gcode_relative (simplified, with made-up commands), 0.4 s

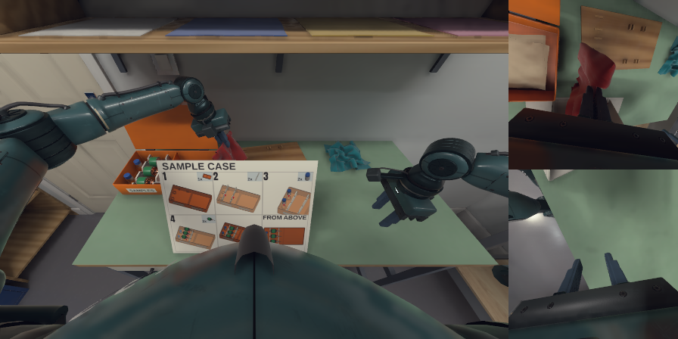R 327 -347 152, -1 1 -100, 99 -10 -1, 42. L 576 102 192, 10 -33 -94, -3 -95 32, 3. Base. Head 0 48. Camera 108 0 576, 67 0 -74, 0 -100 0

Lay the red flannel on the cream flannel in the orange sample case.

T2 G91 G1 X3.7 Y19.0 Z-20.3 A-0.7 B3.7 C3.6 S0.6
